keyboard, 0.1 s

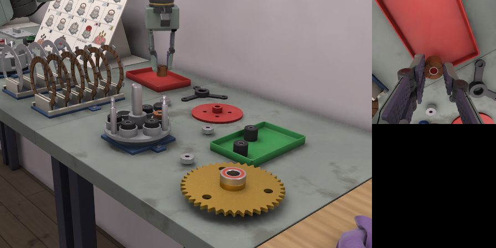R -59 348 1285, 0 100 0, 99 0 15, 26. Base. Camera 417, 1 38 93, 100 -1 0

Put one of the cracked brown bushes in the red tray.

> f9 s1 x11
